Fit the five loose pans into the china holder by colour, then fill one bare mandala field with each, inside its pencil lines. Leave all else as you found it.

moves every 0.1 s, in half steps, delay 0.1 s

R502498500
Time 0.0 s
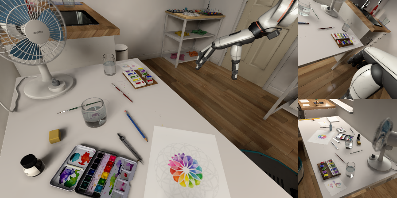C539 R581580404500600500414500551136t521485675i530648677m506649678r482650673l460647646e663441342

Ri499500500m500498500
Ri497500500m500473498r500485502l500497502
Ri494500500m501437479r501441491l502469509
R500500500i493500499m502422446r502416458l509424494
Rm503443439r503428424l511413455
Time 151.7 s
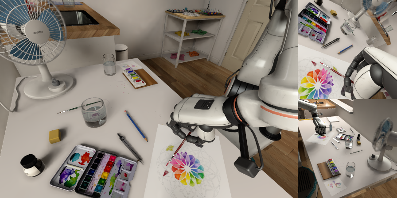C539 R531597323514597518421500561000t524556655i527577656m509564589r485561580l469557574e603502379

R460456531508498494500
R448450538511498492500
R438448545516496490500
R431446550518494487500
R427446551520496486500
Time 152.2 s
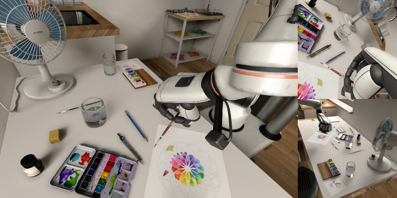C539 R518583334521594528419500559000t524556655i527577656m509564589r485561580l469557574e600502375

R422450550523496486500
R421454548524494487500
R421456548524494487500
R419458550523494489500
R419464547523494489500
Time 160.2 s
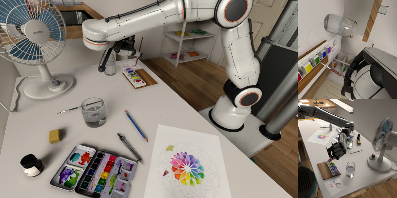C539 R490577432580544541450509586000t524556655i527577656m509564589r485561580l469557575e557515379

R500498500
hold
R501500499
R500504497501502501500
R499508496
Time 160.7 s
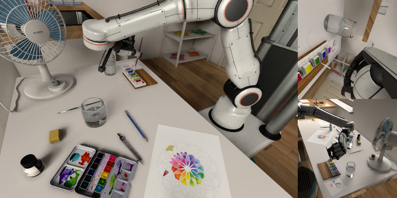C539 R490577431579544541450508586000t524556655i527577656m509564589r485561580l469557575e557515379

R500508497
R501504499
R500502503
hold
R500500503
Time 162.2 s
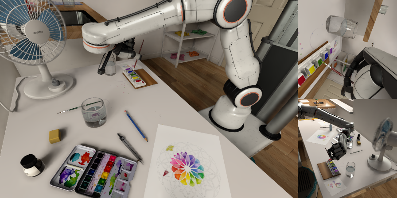C539 R490579430579545541451508587000t524556655i527577656m509564589r485561580l469557575e556516379

R503500503
R500500503
R500500503
hold
R501498501
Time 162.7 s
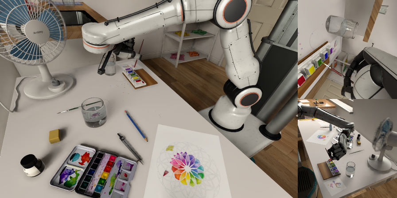C539 R490579431579545541451508587000t524556655i527577656m509564589r485561580l469557575e556516379

hold
hold
R504500504
R506500508
hold
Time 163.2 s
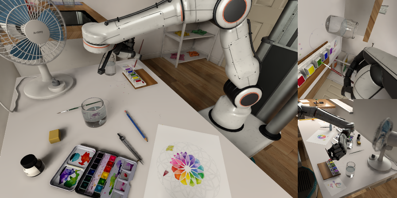C539 R490579432579545541451508587000t524556655i527577656m509564589r485561580l469557575e556515380

hold
hold
R503498497
R504498496
R506498494
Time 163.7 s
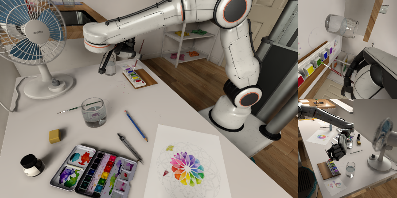C539 R490579432579545541451508587000t524556655i527577656m509564589r485561580l469557575e557515379

hold
R503500497
hold
hold
R501498501
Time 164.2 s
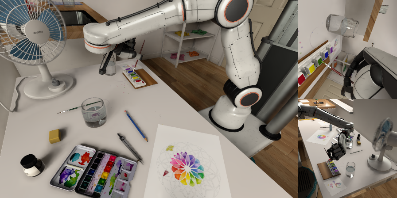C539 R491579431579545541451508587000t524556655i527577656m509564589r485561580l469557575e557515379

R499500504
R499500507
hold
R500500503
hold
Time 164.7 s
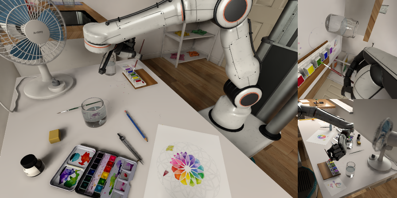C539 R490579432579545541451508587000t524556655i527577656m509564589r485561580l469557575e556515380

R503498500
R503498497
R504500496
R504500496
R504500496
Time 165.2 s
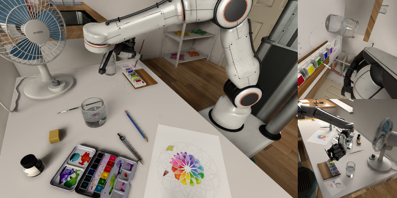C539 R491579432579545541451508587000t524556655i527577656m509564589r485561580l469557575e557515379

R504498496
hold
R500500500
R500500503
R499500504
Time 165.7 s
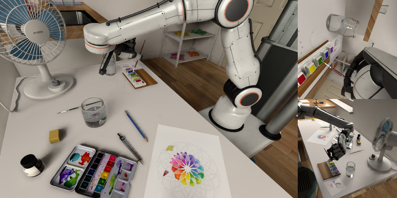C539 R491579431579545541451508587000t524556655i527577656m509564589r485561580l469557575e557515379

R500498503
hold
hold
R503488500
R503480500
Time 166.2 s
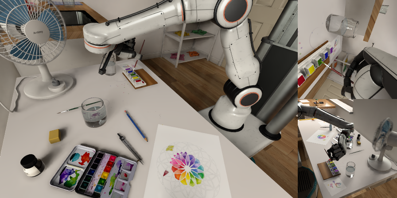C539 R490579431580544541451508587000t524556655i527577656m509564589r485561580l469557575e557515379

R504474493499498501500
R508474483497498503500
R514476472499496504500
R517480460499494504500
R520480449497494506500
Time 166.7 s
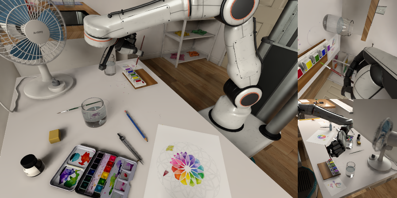C539 R492573427577547543448508585000t524556655i527577656m509564589r485561580l469557575e563512378

R525482438496492507500
R531484426493490510500
R535486419492488511500
R538490414490486513500
R539494409487482516500
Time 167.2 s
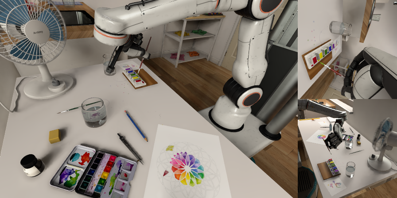C539 R499570408568556548439507579000t524556655i527577656m509564589r485561580l469557575e579506374

R542496407486480517500
R542498407486480517500
R539502409483480517500
R538506408480480517500
R537508409479478516500
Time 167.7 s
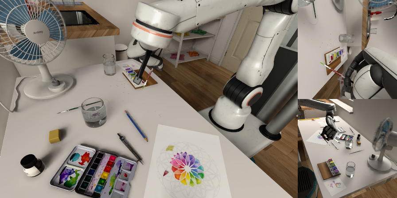C539 R509571382547571552423504564000t524556655i527577656m509564589r485561580l469557575e598502377

R535510411477478514500
R534514409477478514500
R531518409477478514500
R527522408476478513500
R527524405475476511500
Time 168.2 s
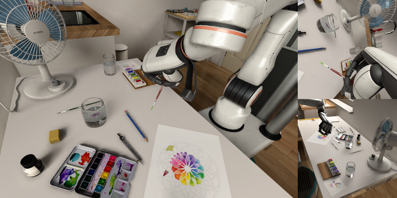C539 R516576357524585546410502544000t524556655i527577656m509564589r485561580l469557575e609502385

R525526404475478509500
R521528405475480509500
R517532409477482509500
R517534415480482506500
R517534424483486503500
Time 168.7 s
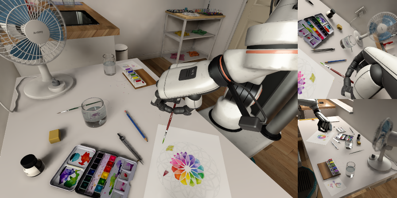C539 R522584331508594533403500525000t524556655i527577656m509564589r485561580l469557575e609502387

R513532434484490501500
R507530448487492501500
R506532458490492501500
R506532469493494501500
R503530477493496501500
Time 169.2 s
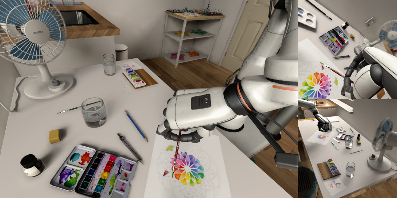C539 R524593315504597524401500516000t524556655i527577656m509564589r485561580l469557575e606502383

R501526487
R499522496
R499512499497498500500
hold
R500498503
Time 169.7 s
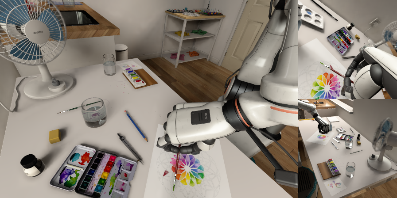C539 R525599312503598522401500514000t524556655i527577656m509564589r485561580l469557575e605502382

hold
hold
hold
hold
R499500501
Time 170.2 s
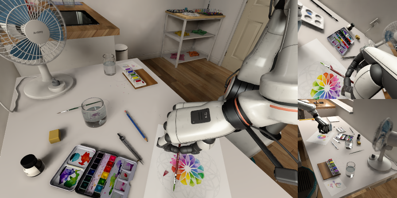C539 R525599312503598521401500514000t524556655i527577656m509564589r485561580l469557575e605502383

hold
hold
hold
R501508510
R503516514
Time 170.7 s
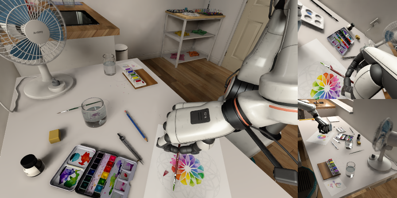C539 R524599312503598521401500514000t524556655i527577656m509564589r485561580l469557575e605502383

R503516514
R501510510
R503506511
R504502516
R504498518
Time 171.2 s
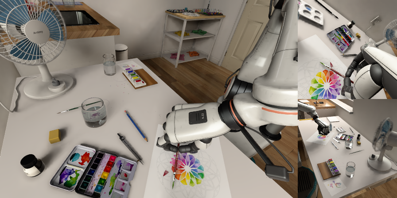C539 R525603315503598521401500514000t524556655i527577656m509564589r485561580l469557575e607502385

R504498518
R504500516
R501498510
R501494507
R501490504
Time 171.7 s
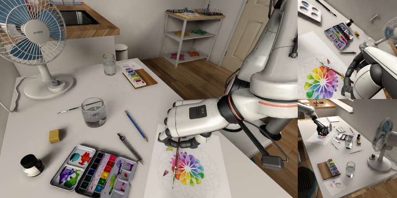C539 R526602319503598521401500514000t524556655i527577656m509564589r485561580l469557575e609502388

R500492503
hold
hold
hold
R496500484
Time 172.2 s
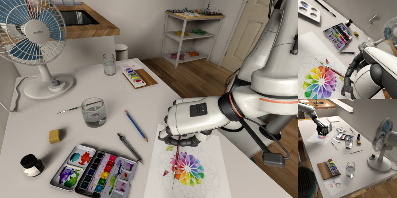C539 R526601319503598521401500514000t524556655i527577656m509564589r485561580l469557575e609502388

R491500472
R494504480
R499508499
R500506508
R501502513
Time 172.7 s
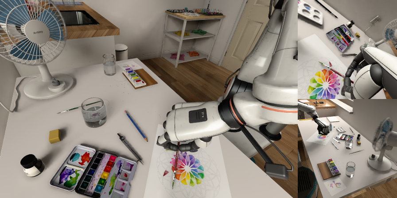C539 R525603316503598522401500514000t524556655i527577656m509564589r485561580l469557575e606502384

R503498511
R503498511
R501500513
R501498510
R501494507
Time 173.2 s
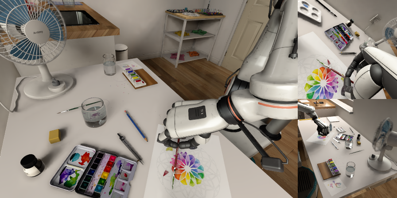C539 R526603319503598521401500514000t524556655i527577656m509564589r485561580l469557575e608502387

R500490506
R500492503
hold
hold
hold
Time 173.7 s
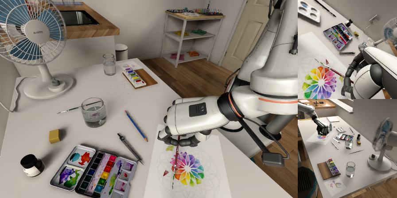C539 R526601319503598521401500514000t524556655i527577656m509564589r485561580l469557575e609502388

R496500484
R494500469
R494504477
R499508496
R500506508
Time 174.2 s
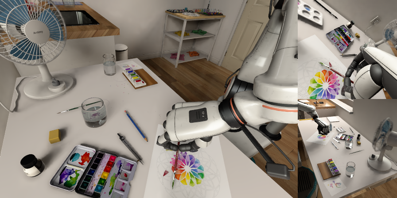C539 R525602315503598522401500514000t524556655i527577656m509564589r485561580l469557575e606502384

R500502514
R501498516
R501498516
R501500513
R501498510
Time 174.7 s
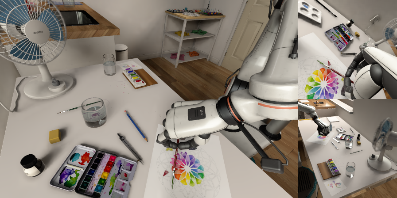C539 R525603318503598521401500514000t524556655i527577656m509564589r485561580l469557575e608502386

R501494507
R500490506
hold
hold
hold
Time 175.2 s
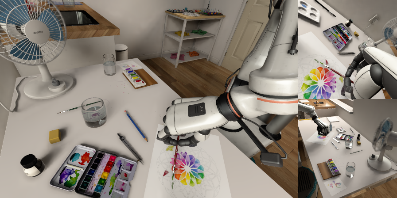C539 R525601319503598521401500514000t524556655i527577656m509564589r485561580l469557575e609502388

R499498482
R497500463
R497504475
R499508496
R499506510
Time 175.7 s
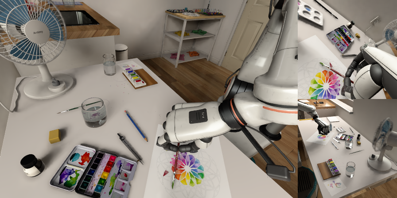C539 R525602314503598522401500514000t524556655i527577656m509564589r485561580l469557575e606502383

R499502516
R499498518
R500498517
R501500516
R501498513
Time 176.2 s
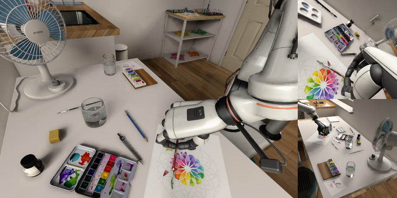C539 R525603318503598521401500514000t524556655i527577656m509564589r485561580l469557575e608502386

R501492507
R500490503
hold
hold
R501498501
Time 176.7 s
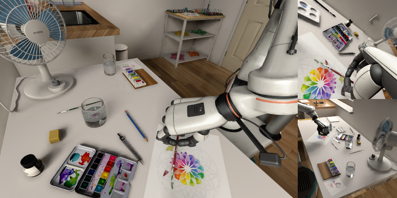C539 R525601319503598521401500514000t524556655i527577656m509564589r485561580l469557575e608502387

hold
R501498499
R500500483
R503500469
R504504479
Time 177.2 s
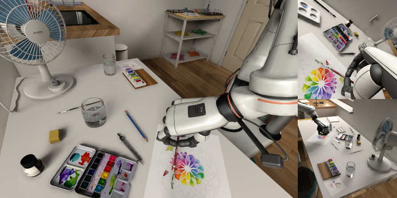C539 R525601317503598521401500514000t524556655i527577656m509564589r485561580l469557575e607502385

R503508497
R503506508
R504502513
R504500516
R504500516
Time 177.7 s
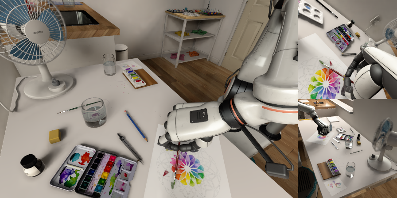C539 R526603316503598521401500514000t524556655i527577656m509564589r485561580l469557575e607502386

R503498514
R503496511
R501494507
R501492504
R500492503
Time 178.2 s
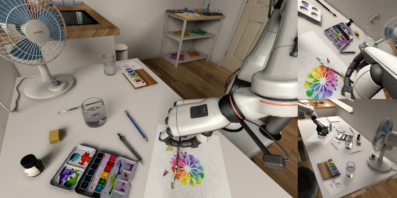C539 R527602319503598521401500514000t524556655i527577656m509564589r485561580l469557575e609502388

hold
hold
hold
R494500480
R489502463
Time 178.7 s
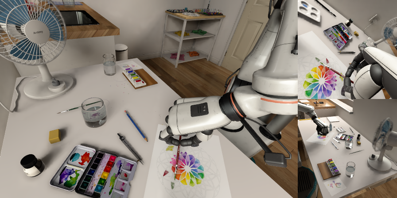C539 R527601319503598521401500514000t524556655i527577656m509564589r485561580l469557575e608502387

R490506473
R499508496
R506504511
R509502517
R507498518
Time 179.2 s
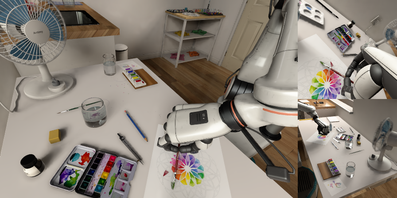C539 R526603315503598521401500514000t524556655i527577656m509564589r485561580l469557575e607502385

R506498517
R503500514
R503498511
R501494507
R501490504
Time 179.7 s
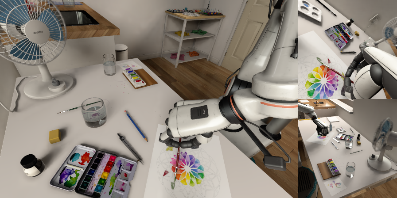C539 R527602319503598521401500514000t524556655i527577656m509564589r485561580l469557575e609502388

R500492503
hold
hold
R490500479
R483500460
